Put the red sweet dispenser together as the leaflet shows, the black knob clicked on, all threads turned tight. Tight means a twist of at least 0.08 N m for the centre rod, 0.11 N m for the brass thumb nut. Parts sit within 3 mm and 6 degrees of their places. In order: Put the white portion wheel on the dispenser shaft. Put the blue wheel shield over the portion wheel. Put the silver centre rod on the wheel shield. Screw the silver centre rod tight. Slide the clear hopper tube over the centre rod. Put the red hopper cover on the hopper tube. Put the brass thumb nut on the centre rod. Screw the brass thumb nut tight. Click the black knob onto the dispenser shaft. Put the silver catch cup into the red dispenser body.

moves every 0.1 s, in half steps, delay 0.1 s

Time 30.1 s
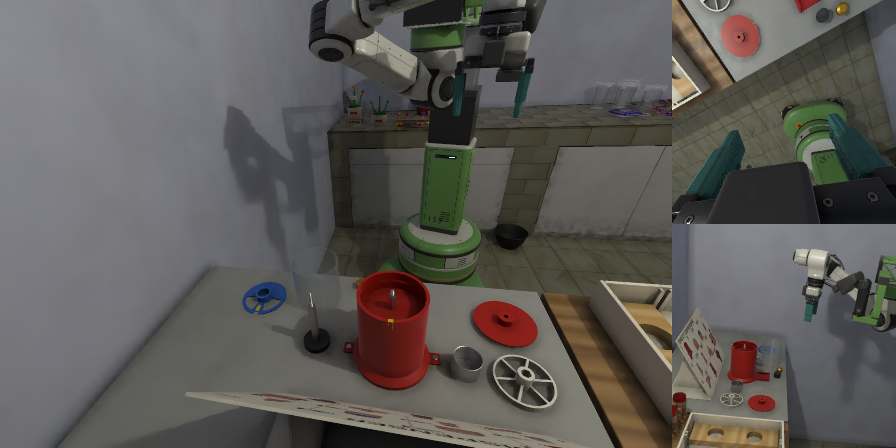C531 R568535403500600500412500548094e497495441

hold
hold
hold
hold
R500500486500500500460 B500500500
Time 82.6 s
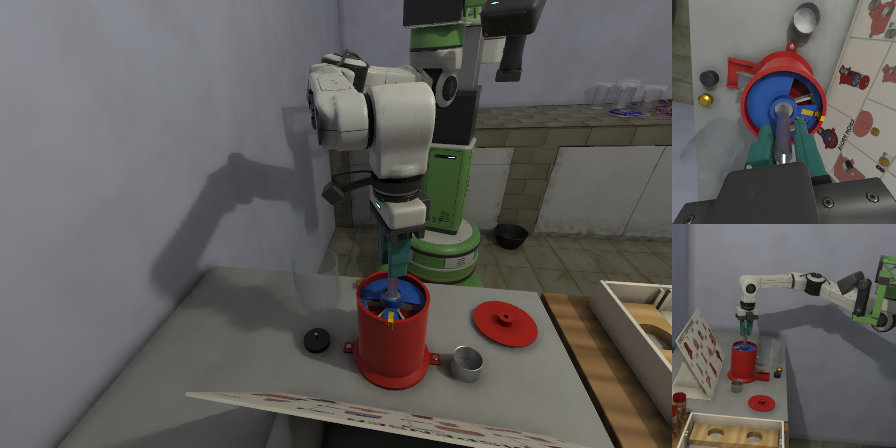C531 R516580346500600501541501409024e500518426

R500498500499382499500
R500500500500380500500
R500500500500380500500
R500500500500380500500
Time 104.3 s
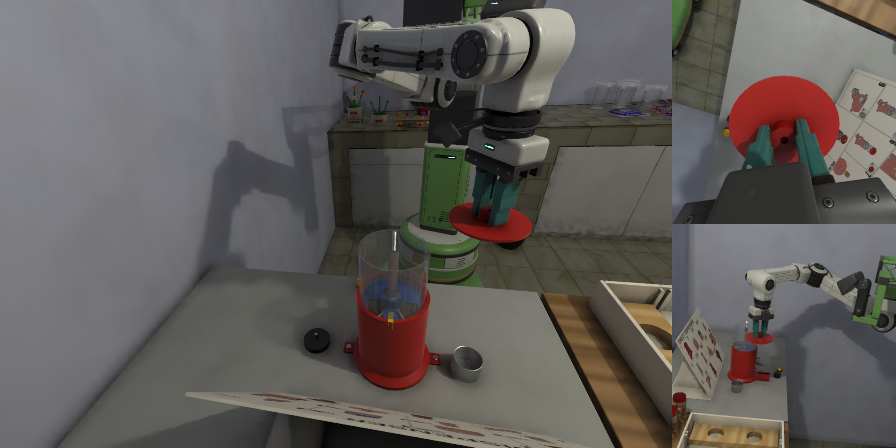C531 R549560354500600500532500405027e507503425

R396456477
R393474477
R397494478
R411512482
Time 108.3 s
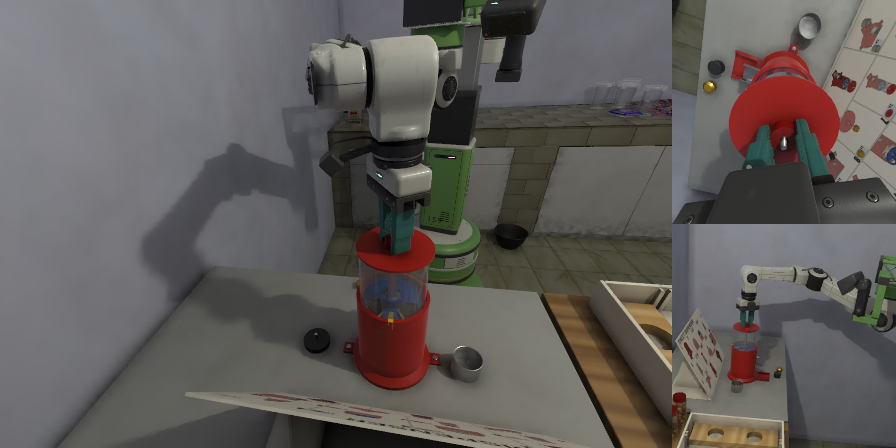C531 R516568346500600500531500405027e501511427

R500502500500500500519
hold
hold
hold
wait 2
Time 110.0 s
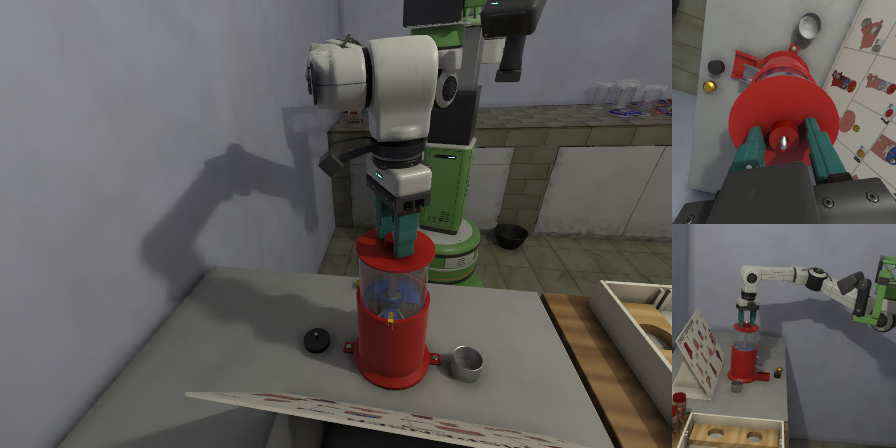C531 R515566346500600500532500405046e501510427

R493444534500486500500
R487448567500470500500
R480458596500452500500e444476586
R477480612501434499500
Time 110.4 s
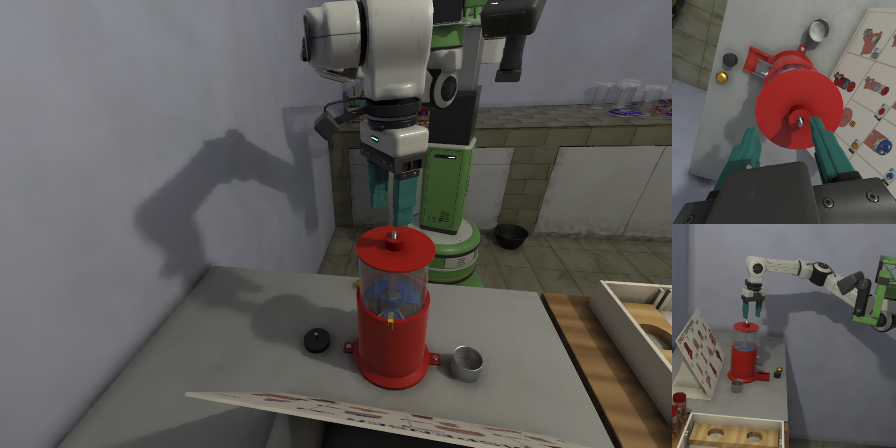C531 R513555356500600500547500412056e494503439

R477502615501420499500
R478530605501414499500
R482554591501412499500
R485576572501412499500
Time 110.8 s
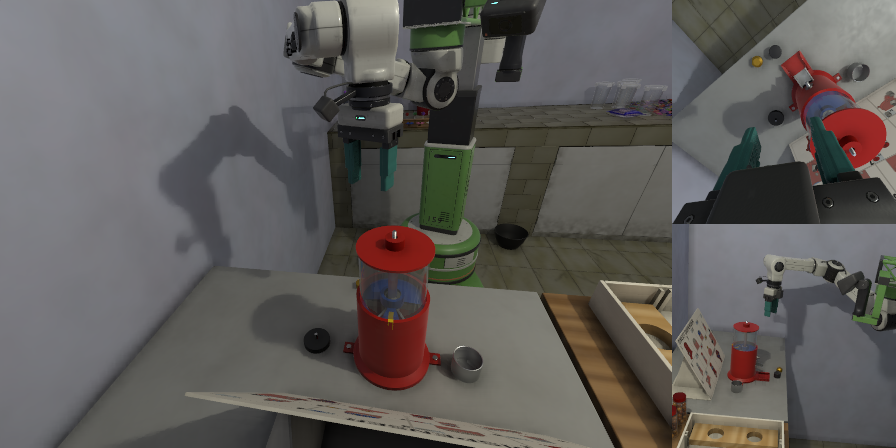C531 R508558379500600500588500453056e482507459

R490586556501412499500
R493592542500412500500
R495598532500412500500
R496604525501412499500
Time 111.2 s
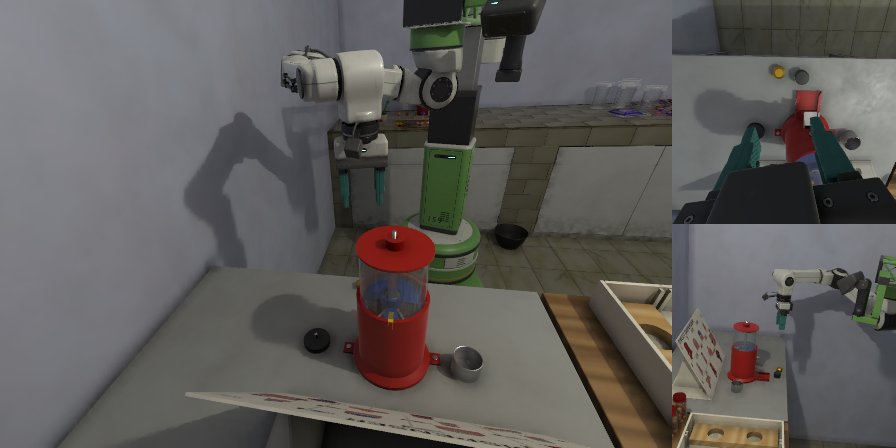C531 R506577390500600500599500516056e476520468

R497608520500414500500
R497614514500418500500
R500618511500424500500
R498612507500438500500
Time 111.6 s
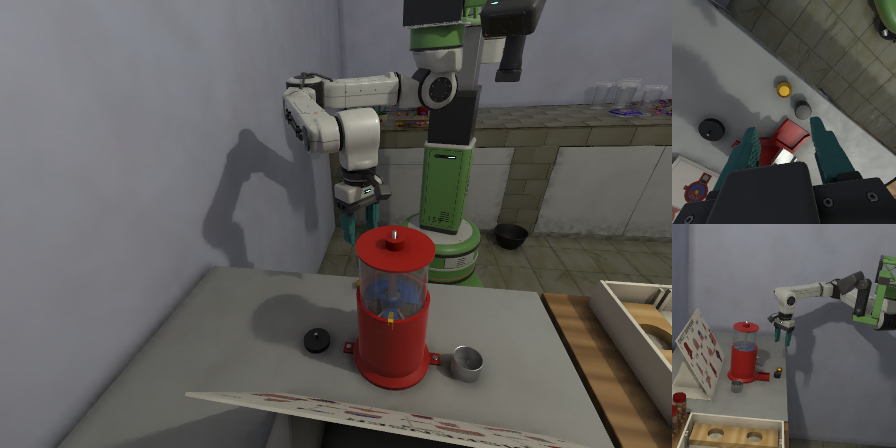C531 R505601394500600500570500571056e475535470

R498596504500454500500
R500568503500472500500
R501544501500486500500
R500520500
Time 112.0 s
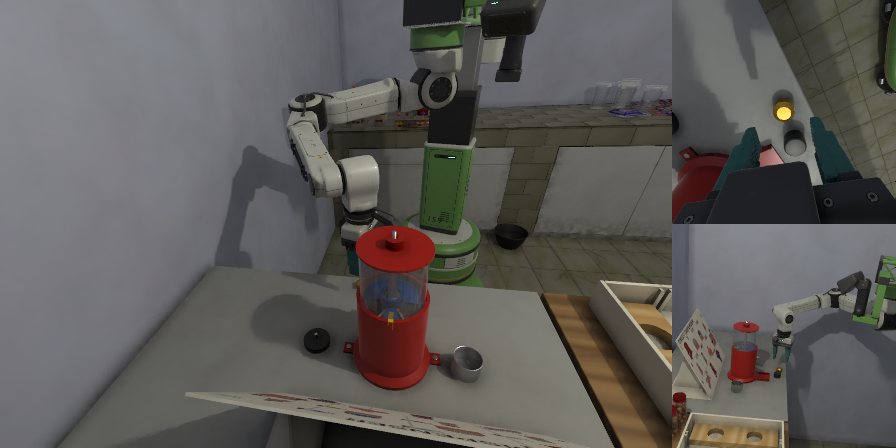C531 R505619395500600500546500589056e476543469

R500506500
hold
hold
R500512500
R501526501
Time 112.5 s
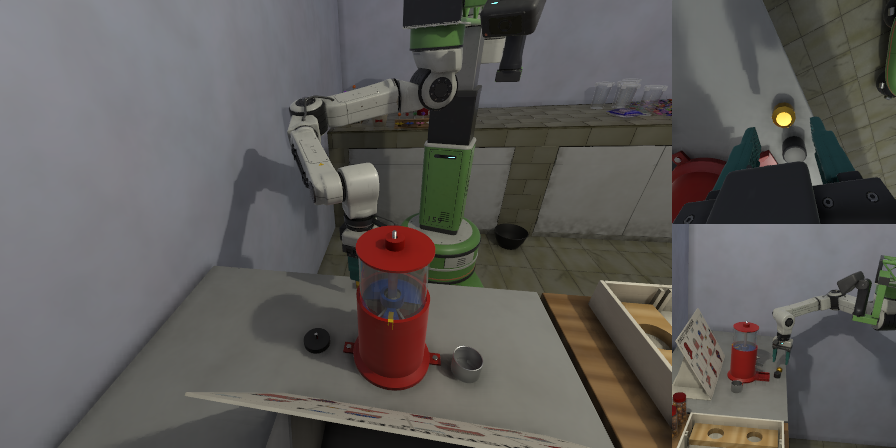C531 R505621395500600500545500589056e476544469

R501542501
R500550500
R500544500e506532500
R500530500
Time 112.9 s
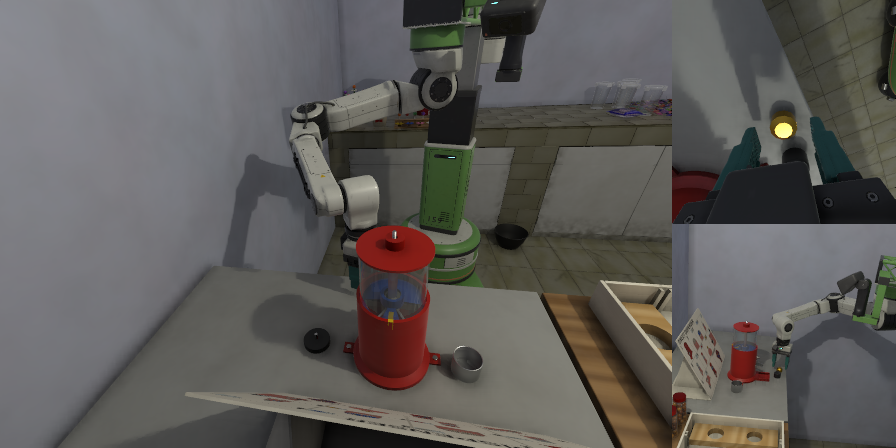C531 R505631395500600501545499589056e477550469

R499514501
R500504500
hold
hold
R500498500500500500460
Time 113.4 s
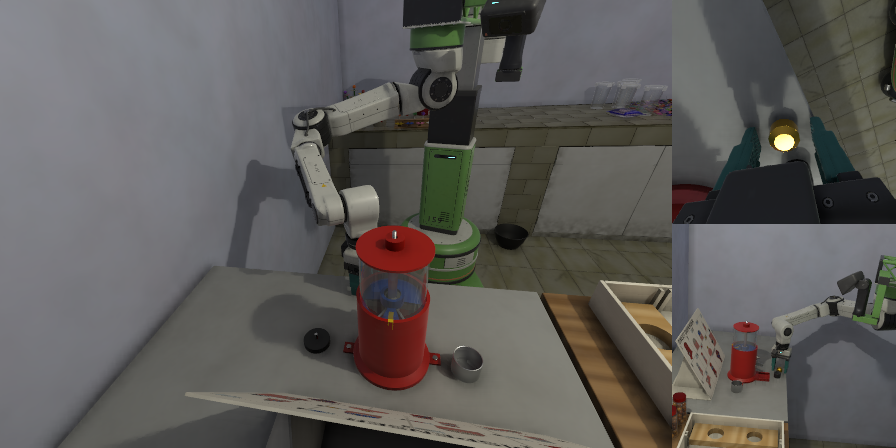C531 R505634395500600500545500589056e477551468

R499498501500500500460
R499500501500500500460
R500500500500500500460
R500500500500500500460
R500498500500500500465
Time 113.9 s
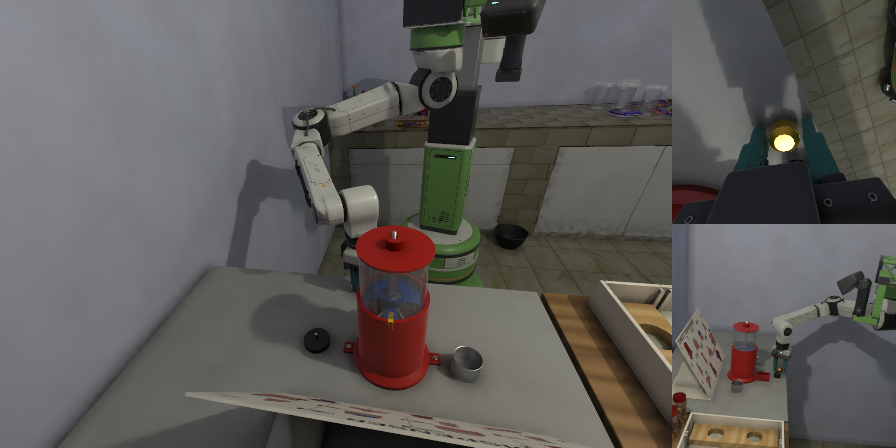C531 R505634395500600500545500589032e477551469

hold
hold
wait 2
R500482500500498500500
R500462500500496500500
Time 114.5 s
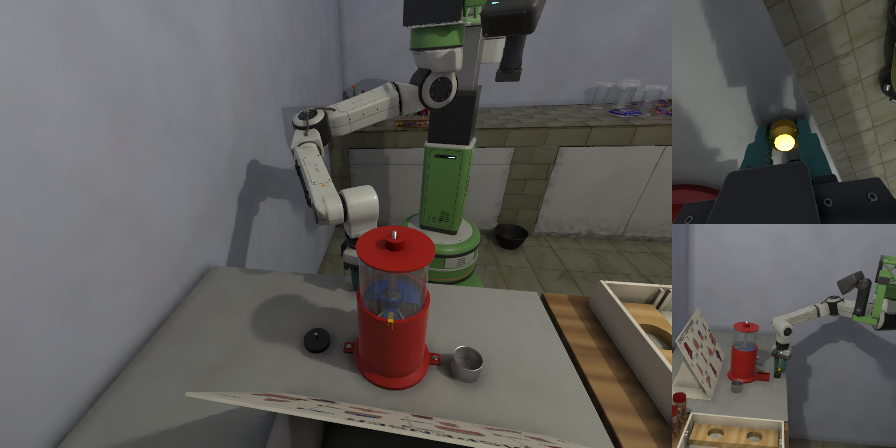C531 R505632395500600500545500590031e477550469

R501432499500488500500
R503408494500480500500
R503390489500472500500
R505382485500464500500
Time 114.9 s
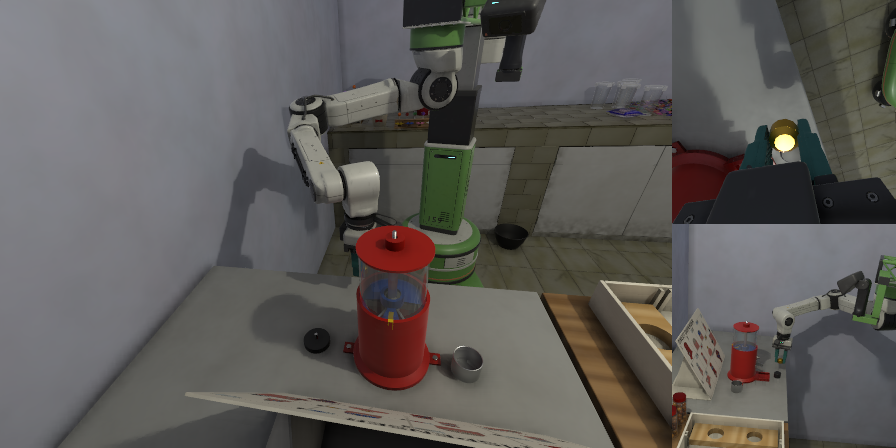C531 R505614394500600500532500595030e476539469

R505380479500456500500
R505380473501450499500
R507384466501446499500e511444471
R510386458500444500500e515448464
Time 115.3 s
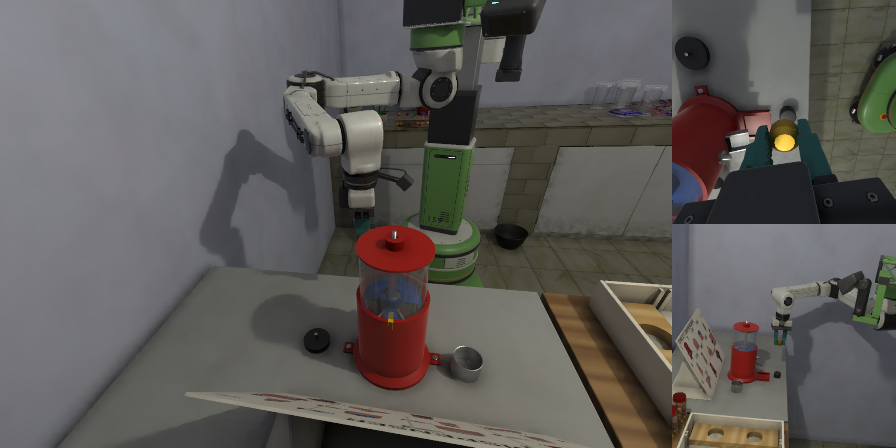C531 R507588388500600500496500600030e477525465

R510390449500444500500e520454454
R512394442500444500500e526452446
R515402431500446500500
R518410420500448500500
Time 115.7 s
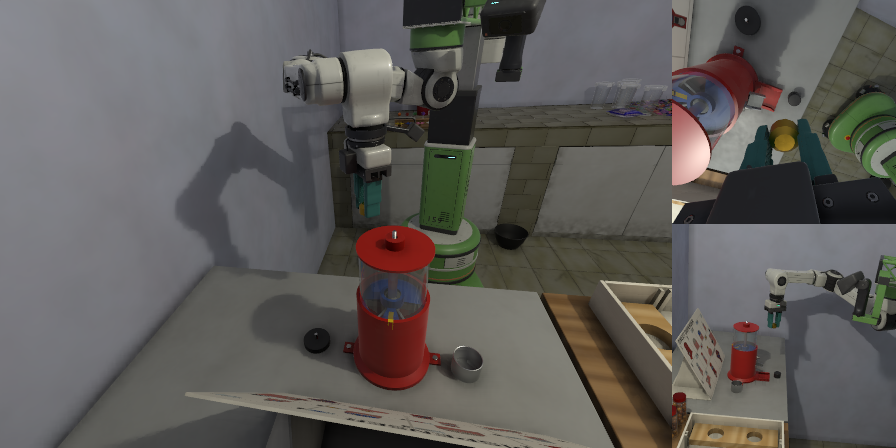C531 R509566376500600500456500590030e482515453

R520428407500452500500
R520448399499458501500
R522480400499468501500
R520506410499476501500
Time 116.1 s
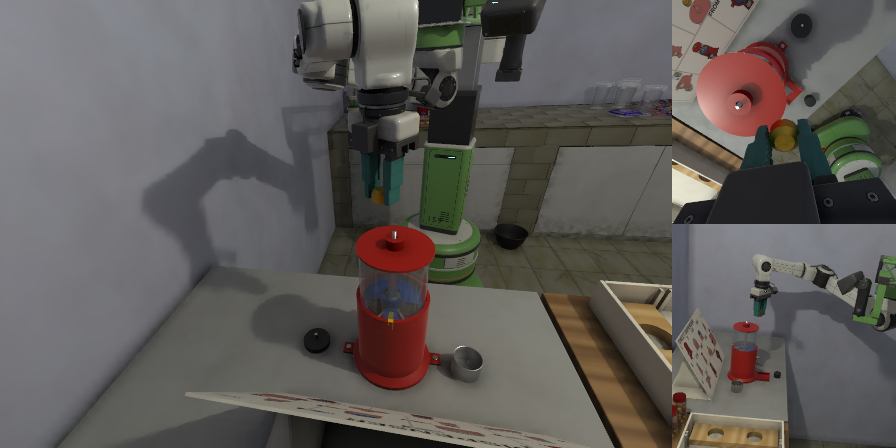C531 R514554355500600501430500572031e495510433

R512522437499486501500
R504524466499494501500
R499518487499498501500
R500508497
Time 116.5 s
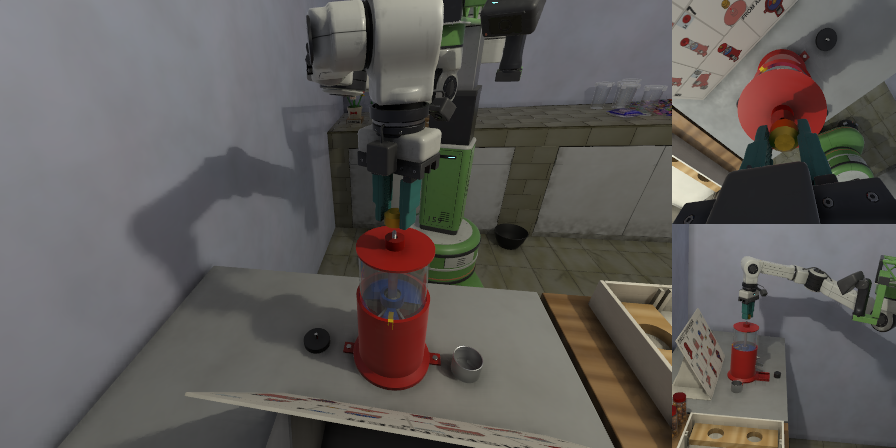C531 R515559346500600500425500567030e502513426

hold
hold
hold
R500502500
R500506500
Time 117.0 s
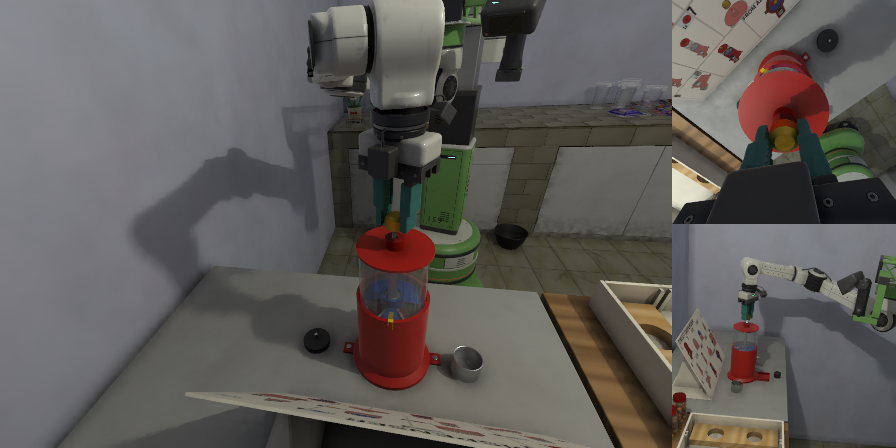C531 R516559346500600500425500567030e502513426

R501510501
R500510503
R499510501
R500510500
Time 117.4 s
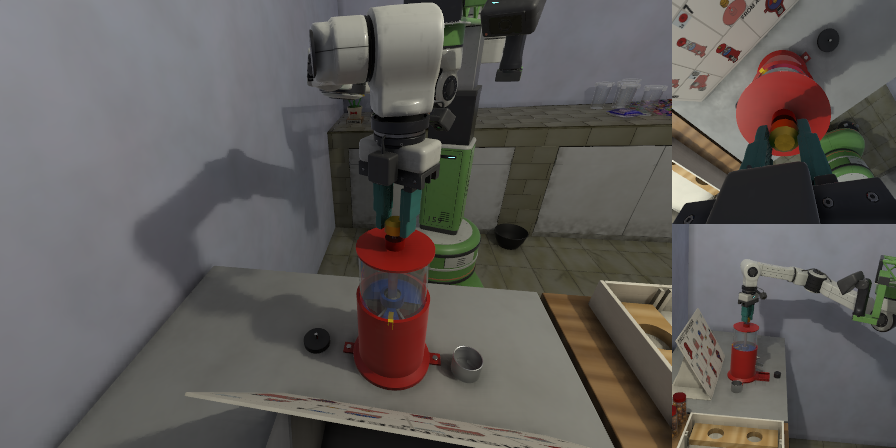C531 R516561346500600500425500566030e501514426

R500510500
R500508500
hold
hold
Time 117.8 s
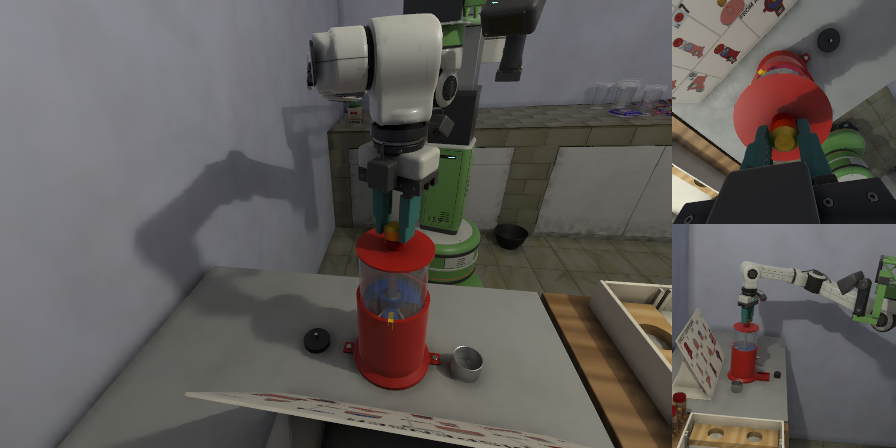C531 R516563346499600500425499567031e501515426

R500500500500522500506
R500500500500550500500
R500500500500580500500
R500500500500600500500
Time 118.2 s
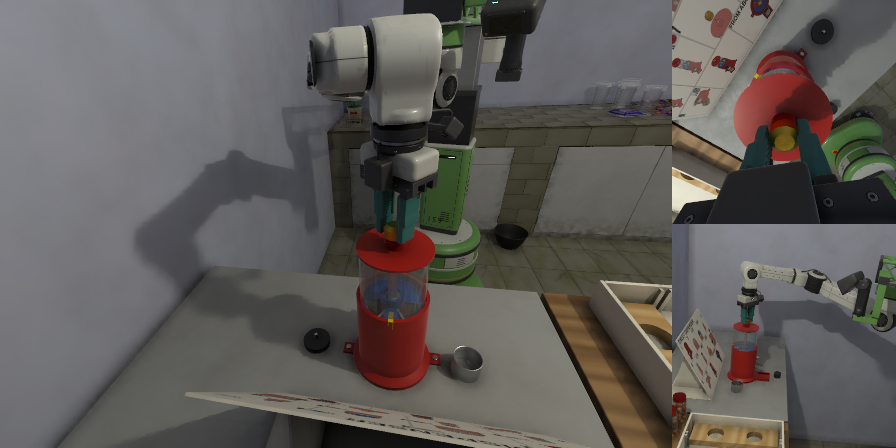C531 R516563346500600501452499588030e501515426

R500500500500610500500
R500500500499612501500
R500500500499612501500
R500500500500612500500
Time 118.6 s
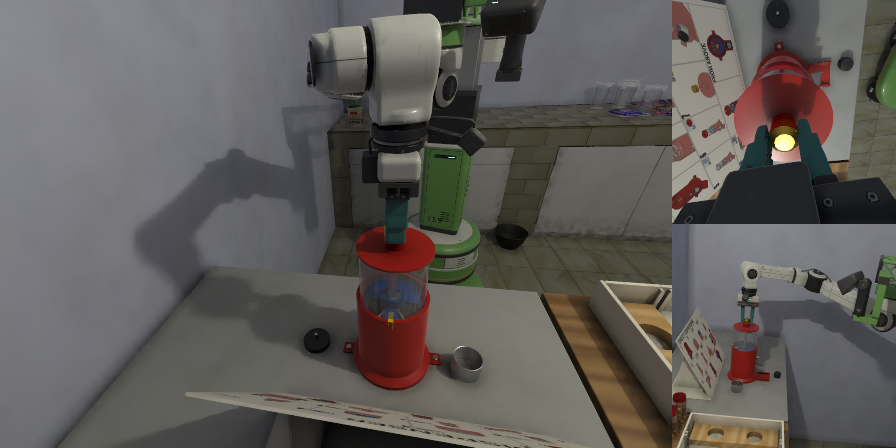C531 R516563346500600500532500595031e501514426

R500500500500612500500
R500500500500612500500
R500500500500614500500
R500500500500614500500
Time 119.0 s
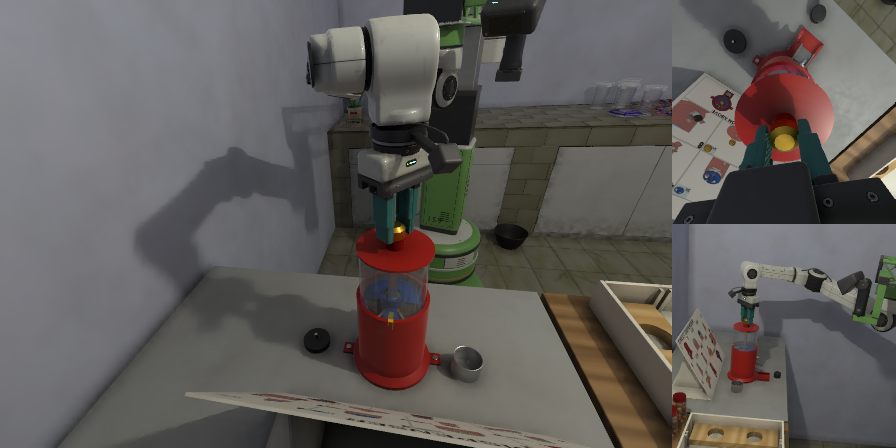C531 R515563346501600500592499539031e501513426

R500500500501612501500
R500500500501612501500
R500500500499612501500
R500500500499612501500
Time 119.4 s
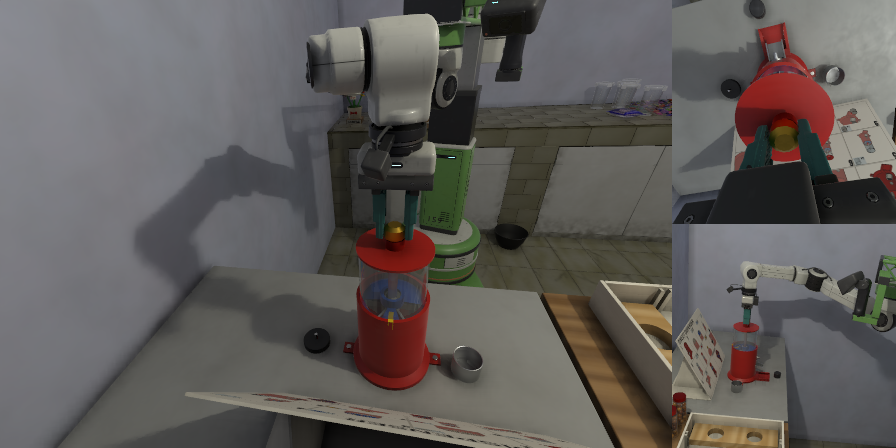C531 R515563346501600500591499458031e501512427

R500500500500612500500
R500500500500614500500
R501500501500614500500
R501500501500612500500
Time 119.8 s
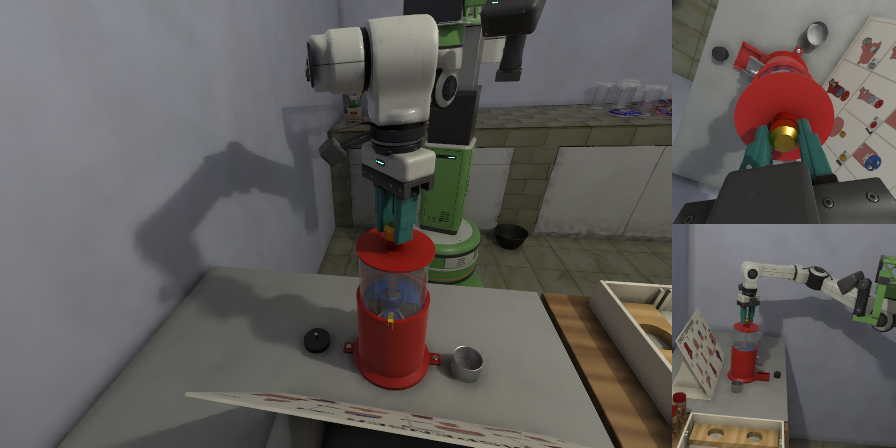C531 R515563346500600499529499404031e501510427

R500500500501612501500
R500500500500612500500
R501500501500612500500
R500500500500608500500
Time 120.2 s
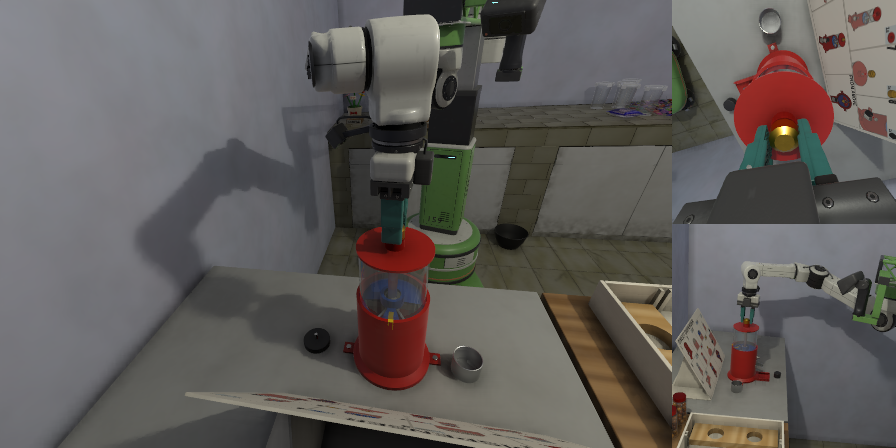C531 R515563346500600499449499414031e502508428

R501500499500590500500
R500500500500566500500
R500500500500534500500
R500500500500512500500
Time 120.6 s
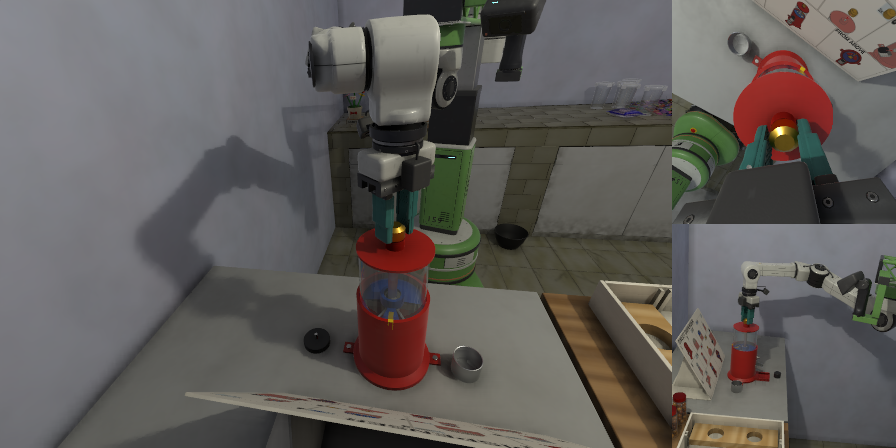C531 R515563346500600500414500449031e502507427

hold
hold
R500502500500498500510
R500502500500498500509
R500502500500500500500
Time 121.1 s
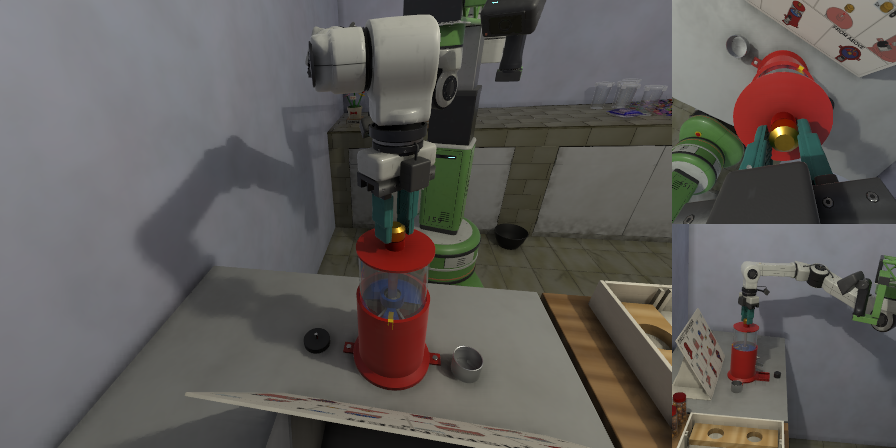C531 R515563346500600500414500450031e502507427

hold
hold
hold
hold
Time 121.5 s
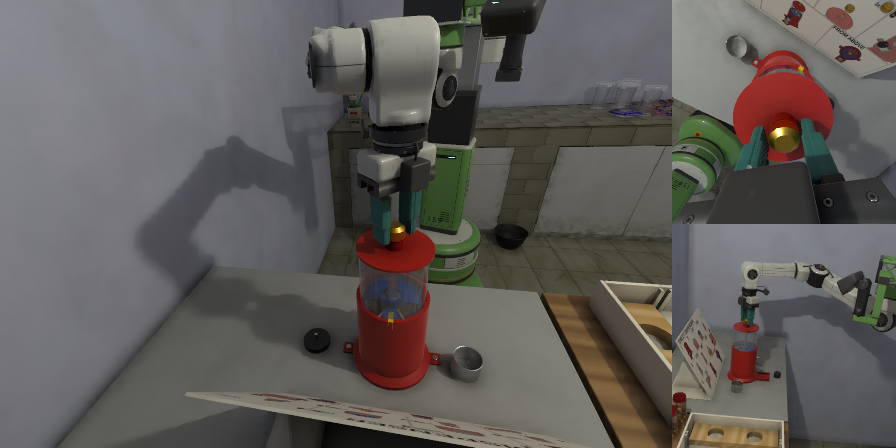C531 R515564346500600500413500450040e502507427

hold
R501498501500496500500
R501498501500476500500
R500498500500452500500
R500500500500424500500
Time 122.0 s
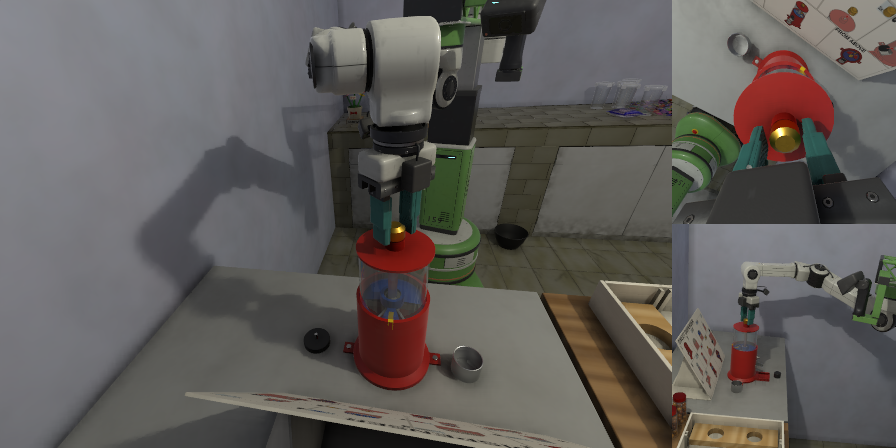C531 R516564346500600500420500440040e502507427

R500498500500400500500
R500498500500390500500
R500500500500388500500
R501500501500388500500
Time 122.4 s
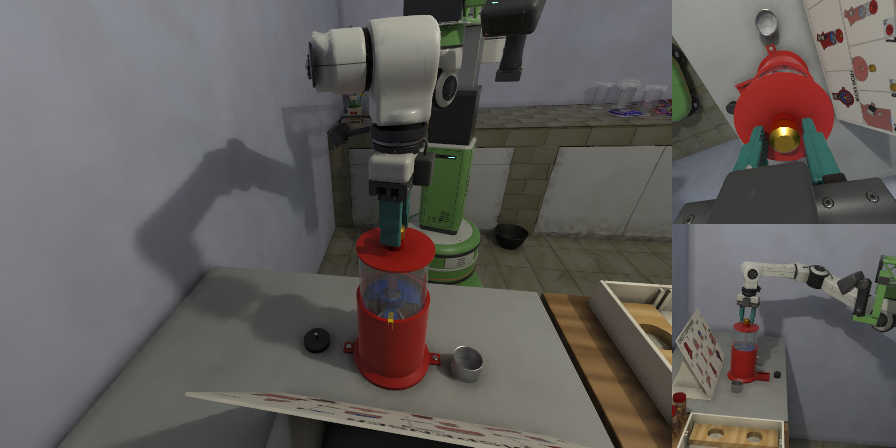C531 R516563346500600500481500402040e501509427

R501500501500388500500
R500498500500388500500
R500498500500388500500
R500500500500388500500
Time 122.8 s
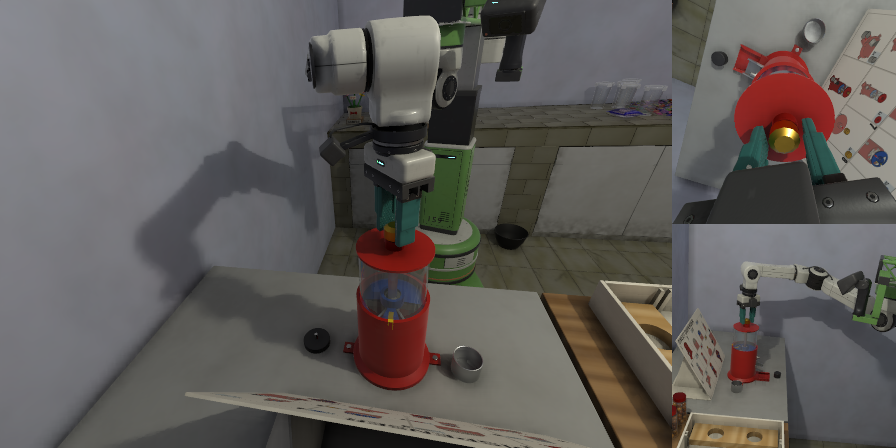C531 R515563346500600500560500420040e501511427

R500500500500388500500
R500500500500388500500
R501498501500388500500
R501498501500388500500
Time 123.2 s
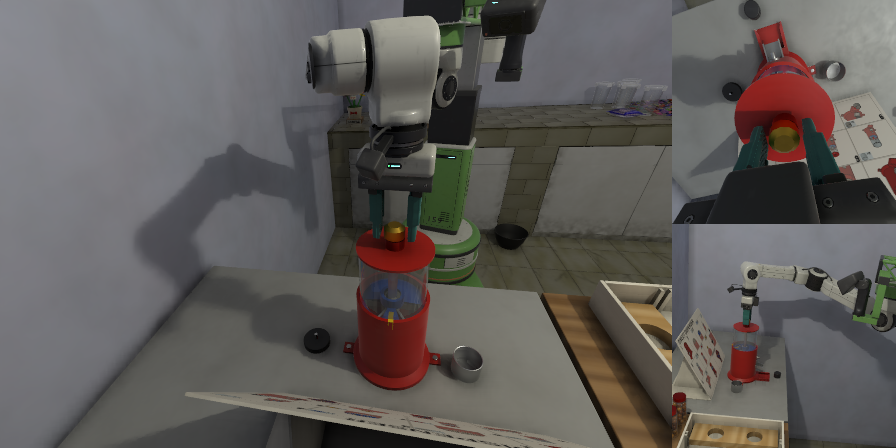C531 R516564346500600500600500491040e501512427

R499498501500388500500
R500500500500388500500
R500500500500388500500
R500500500501388499500
